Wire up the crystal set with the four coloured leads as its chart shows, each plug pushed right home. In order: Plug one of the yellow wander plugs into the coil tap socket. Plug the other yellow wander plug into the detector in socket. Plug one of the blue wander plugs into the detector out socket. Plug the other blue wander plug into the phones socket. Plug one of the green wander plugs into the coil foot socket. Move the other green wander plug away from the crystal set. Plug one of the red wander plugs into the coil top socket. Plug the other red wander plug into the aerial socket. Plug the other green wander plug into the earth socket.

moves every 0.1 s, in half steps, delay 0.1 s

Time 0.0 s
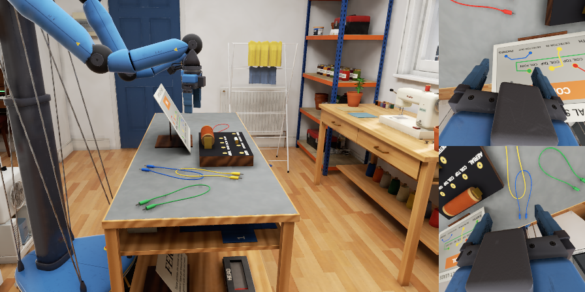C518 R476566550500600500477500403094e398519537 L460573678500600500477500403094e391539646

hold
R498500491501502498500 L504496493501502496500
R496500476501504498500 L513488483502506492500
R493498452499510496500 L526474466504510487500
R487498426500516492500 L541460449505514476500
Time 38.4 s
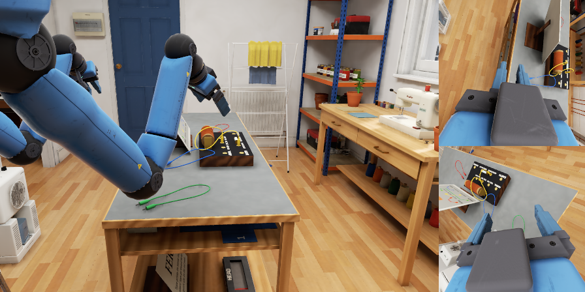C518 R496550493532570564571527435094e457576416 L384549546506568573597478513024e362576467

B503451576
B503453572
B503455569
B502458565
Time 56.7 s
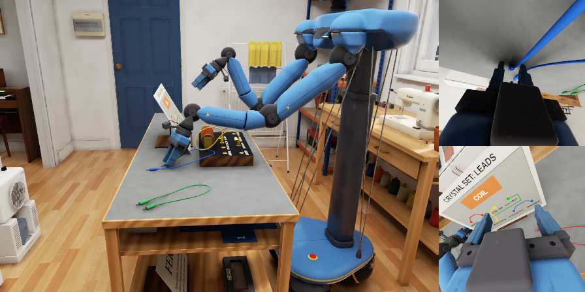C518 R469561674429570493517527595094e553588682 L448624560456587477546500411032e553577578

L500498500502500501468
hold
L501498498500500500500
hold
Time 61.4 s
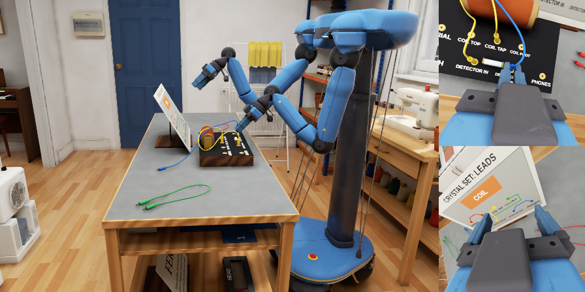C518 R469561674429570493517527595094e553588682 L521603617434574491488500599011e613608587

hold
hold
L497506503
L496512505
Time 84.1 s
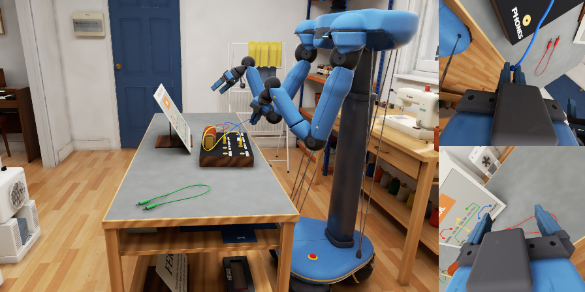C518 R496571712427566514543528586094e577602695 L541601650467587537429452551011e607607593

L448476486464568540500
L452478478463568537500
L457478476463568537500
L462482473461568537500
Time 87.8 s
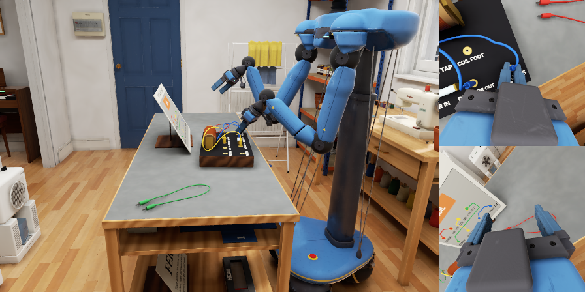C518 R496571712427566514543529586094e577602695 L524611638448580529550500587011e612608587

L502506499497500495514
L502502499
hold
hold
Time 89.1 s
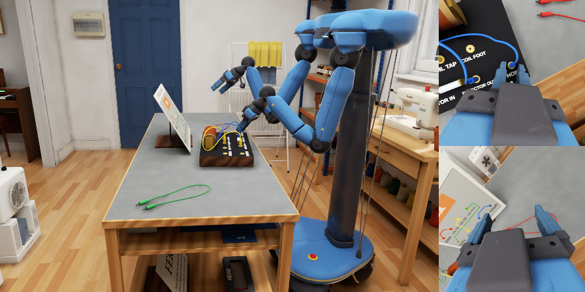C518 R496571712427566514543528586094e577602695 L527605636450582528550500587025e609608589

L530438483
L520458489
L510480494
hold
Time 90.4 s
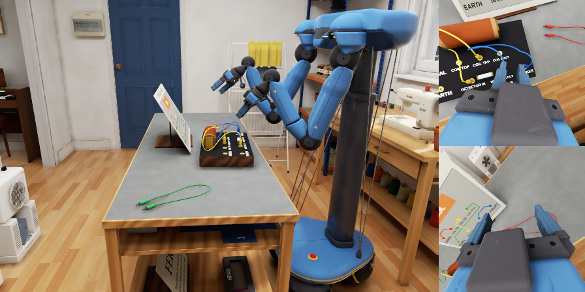C518 R496571712427566514543529586094e577602695 L520586618441578522535500594025e598605590

L456476403500472506500
L464484399501470502500
L473494395500470500500
L480504393498472499500
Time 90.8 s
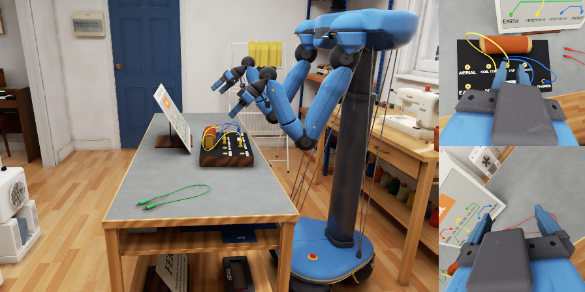C518 R496571712427566514543529586094e577602695 L512582596436576509514499599025e593604585

L489510391499472498500
L499516392499472496500
L507520394500472494500
L513524394498472491500
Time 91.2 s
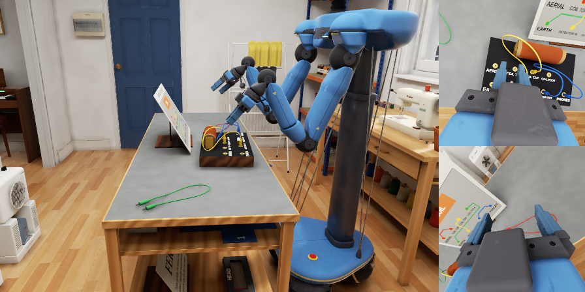C518 R496571712427566514543529586094e577602695 L511585572438578496493499600025e594604579

L521528396498472491500
L527530402500472492500
L530528415502474492500
L528522429502480492500
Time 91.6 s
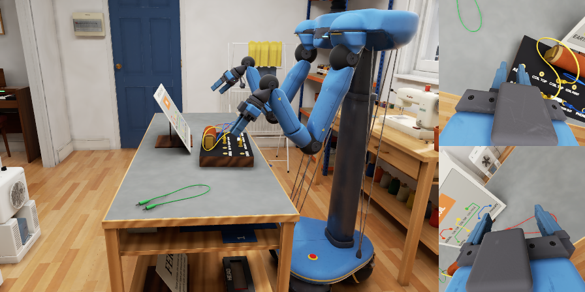C518 R496571712427566514543529586094e577602695 L516592551445582485473500596025e597605574

L522516450500486494500
L514510471499490498500
L505504489
hold
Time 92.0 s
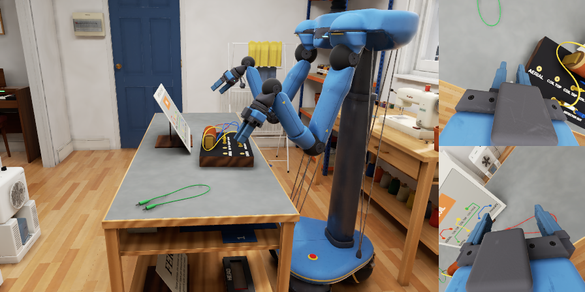C518 R496571712427566514543528586094e577602695 L519594543448583481466500594025e599605572

L500498500
hold
B500501500
B499506499
B497514497
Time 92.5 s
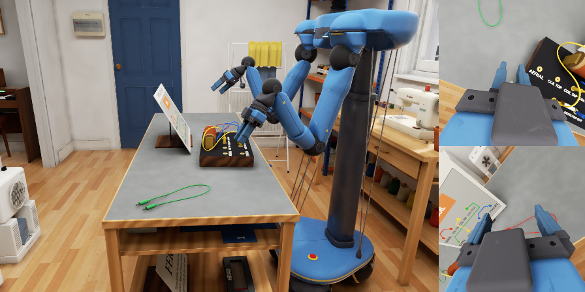C518 R496571712427566514543529586094e577602695 L519594543448583480466501594025e599605572

B494524494
L504502493 B493534492
B491542490
B490547489
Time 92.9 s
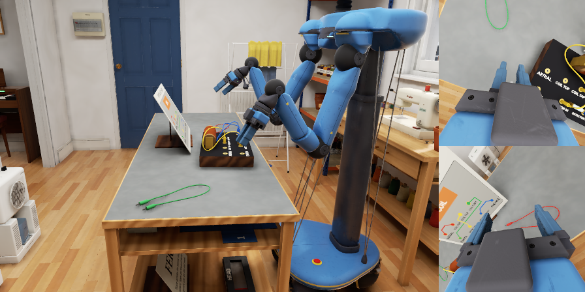C518 R502571701427566516545529585094e583602682 L521594532448583482468501595025e602605559

B490550488
B490550487
B490548488
B490545489
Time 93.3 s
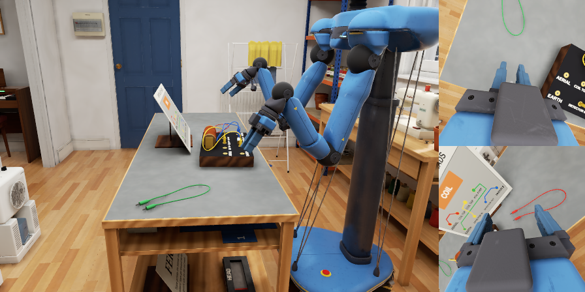C518 R510571686428566519548528583094e589602668 L524594516447583484471501596025e605605543

B491541490
B493533492
B495523495
B497513497
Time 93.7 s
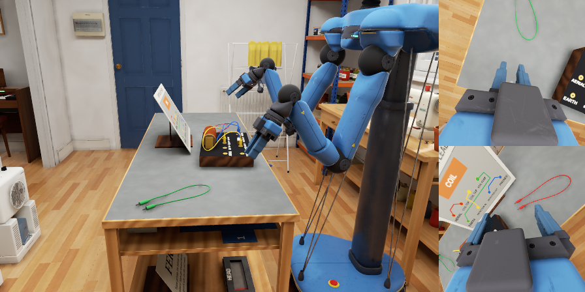C518 R517571673428566521550528582094e596602651 L526594503447583485474500597025e607605527

hold
hold
hold
hold
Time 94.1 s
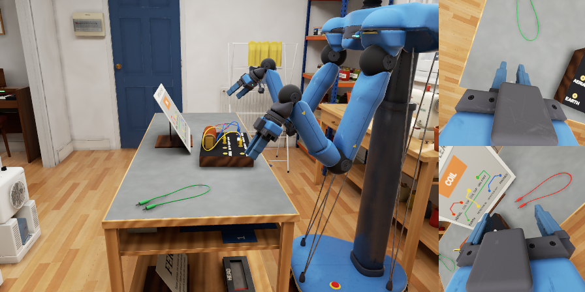C518 R517571673428566521550529582094e597602649 L526594502447583485474501597025e608605524

hold
hold
hold
hold
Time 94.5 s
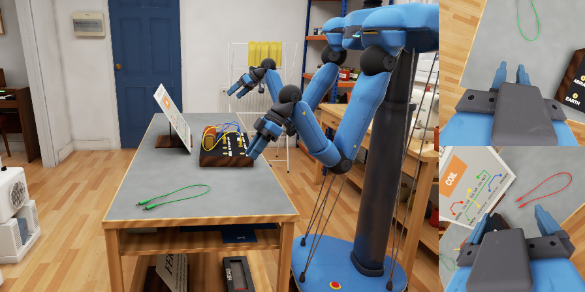C518 R518571672428566521550528582094e597602648 L526594502447583485474500597025e608605524

L487502496492510500500
L471504486480520497510
L449508475466534495500
L429512470454548493500
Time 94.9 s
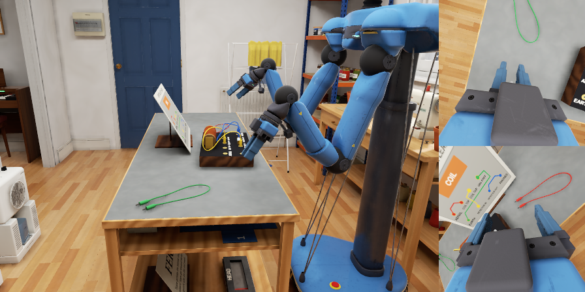C518 R518571672428566521550529582094e597602648 L519595499446582481489515598025e605605523

L422514468447556489500
L419512469443556488500
L419512469441556488500
L421514470442556486500
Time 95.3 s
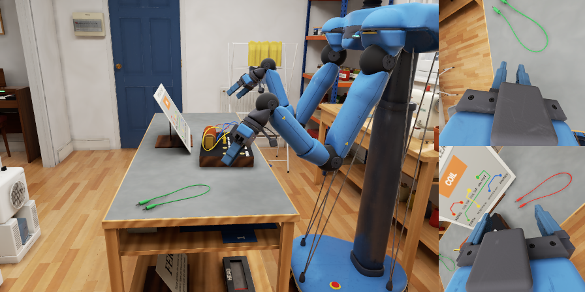C518 R518571672428566521550528582094e597602648 L504598493443578473526548583026e599602523

L421514472442554484500
L419514471442554484500
L419514471440552483500
L419512471441552481500
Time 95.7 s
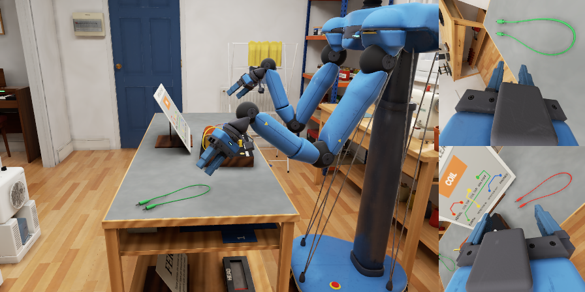C518 R518571672428566521550528582094e597602648 L484602486439570463563571531035e589597521

L421512470439550481500
L424512468437550480500
L427510471437548478500
L429508470436548476500
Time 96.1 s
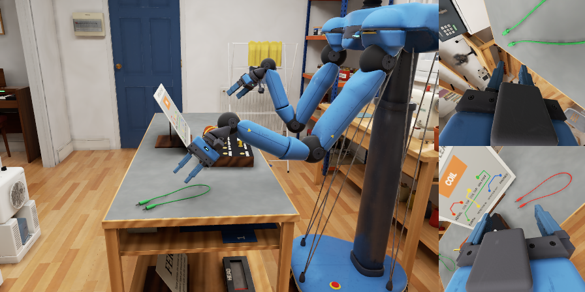C518 R518571672428566521550528582094e597602648 L466605479434561456575560472035e580592520

L433510473435548474500
L437510474437546474500
L444508478438542477500
L455510483446538479500
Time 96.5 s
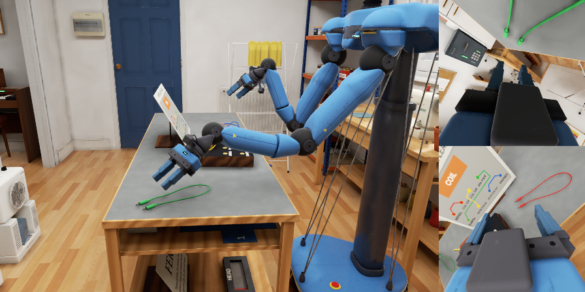C518 R518571672428566521550528582094e597602648 L454607474430554453567526430035e573586518

L469518491463526484500
L485522496477514492500
L494516498
L498510499498502499500
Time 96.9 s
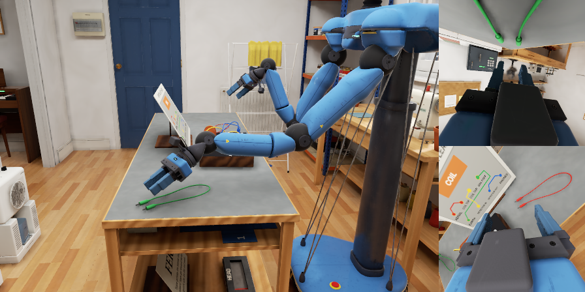C518 R518571672428566521550528582094e597602648 L448611472427548452555500417035e569581517

hold
hold
hold
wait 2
L502508499500496500497
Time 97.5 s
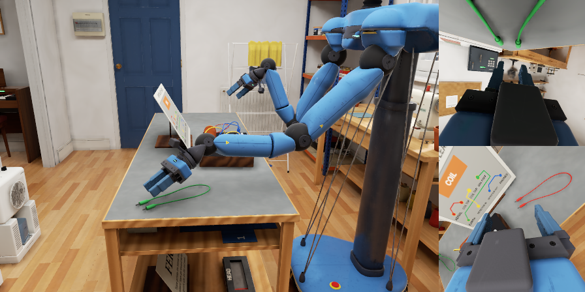C518 R518571672428566521550528582094e597602648 L448612472427549452555500416035e569581517

L502516499500488500500
L502522499499480502500
L503526497498474501500
L503532497498480501500
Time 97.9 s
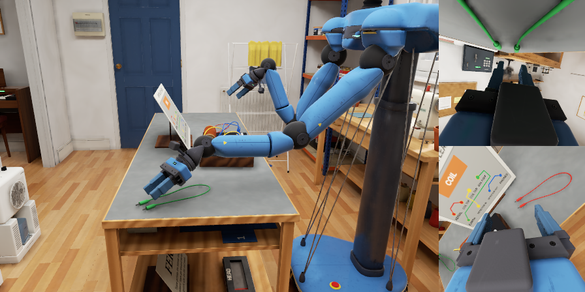C518 R518571672428566521550528582094e597602648 L448615472431548446562500421034e567579518

L501532498
L502528499
L502518501
hold
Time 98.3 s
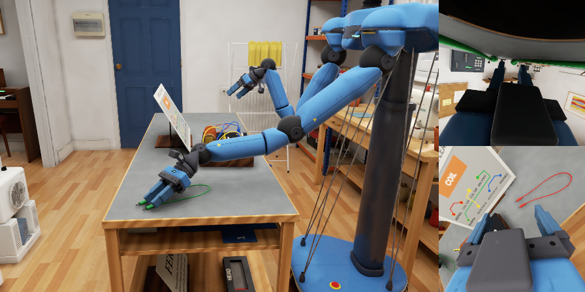C518 R517571672428566521550528582094e597602648 L448622471436547439569500427032e563575519

L500500500
L500500500
L500500500500500500468
hold
hold
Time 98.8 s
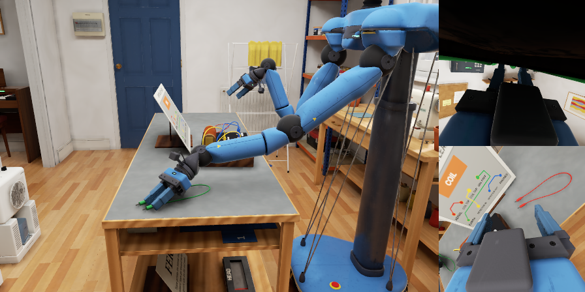C518 R518571672428566521550528582094e597602648 L448623471436547439568500427032e562574519

hold
hold
hold
hold
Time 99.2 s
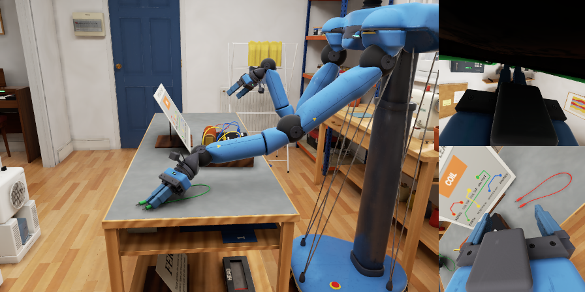C518 R518571672428566521550528582094e597602648 L448623471436547439568500427011e562574519

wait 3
L500482500
L504464499502498499500
L528458497512496495500
L553464496521494491500
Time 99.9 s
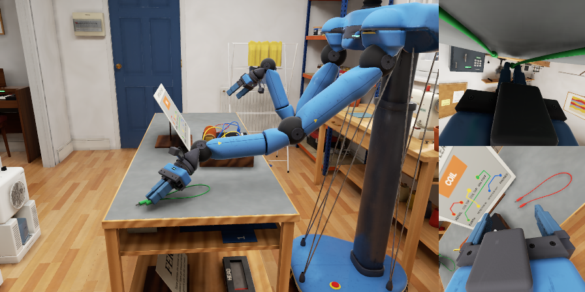C518 R517571672428566521550528582094e597602648 L451617471438550440570501428011e566579519

L575474500530490488500
L589484508539486486500
L597492517544484485500
L597494523544480483500
